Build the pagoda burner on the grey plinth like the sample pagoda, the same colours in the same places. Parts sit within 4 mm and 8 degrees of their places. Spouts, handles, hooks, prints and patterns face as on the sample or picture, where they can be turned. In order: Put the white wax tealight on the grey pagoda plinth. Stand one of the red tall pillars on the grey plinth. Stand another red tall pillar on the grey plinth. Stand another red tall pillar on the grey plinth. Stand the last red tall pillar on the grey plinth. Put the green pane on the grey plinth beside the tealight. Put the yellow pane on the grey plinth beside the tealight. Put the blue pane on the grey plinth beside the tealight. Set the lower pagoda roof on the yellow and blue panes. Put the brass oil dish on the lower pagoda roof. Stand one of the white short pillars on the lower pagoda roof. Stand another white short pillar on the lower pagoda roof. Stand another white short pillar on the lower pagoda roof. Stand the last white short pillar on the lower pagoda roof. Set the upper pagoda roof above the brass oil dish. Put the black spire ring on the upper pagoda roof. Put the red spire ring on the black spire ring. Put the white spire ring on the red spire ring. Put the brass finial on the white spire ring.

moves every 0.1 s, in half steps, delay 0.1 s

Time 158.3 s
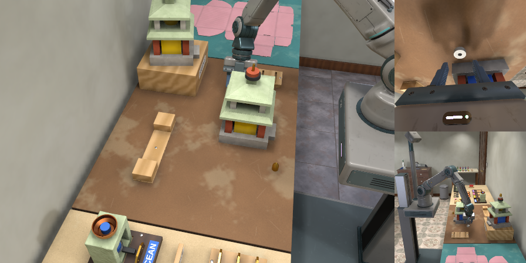C546 R535706497491590457598500479053e573579488

R502540501
R500536500
R500522500
hold
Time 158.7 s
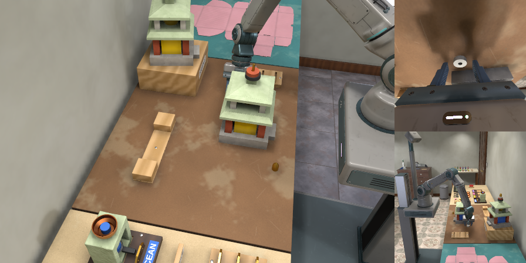C546 R535713497491590457598500479053e571584491

hold
R500500500500500500465
hold
hold
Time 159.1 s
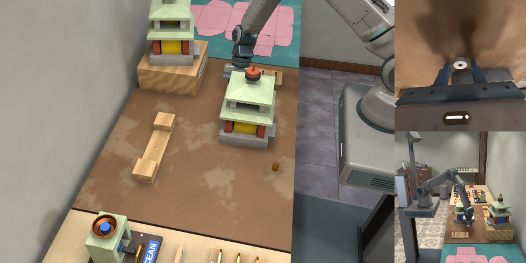C546 R535713497491590457598500479030e571584491

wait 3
R500486500
R500470500
R500442500
R501420498
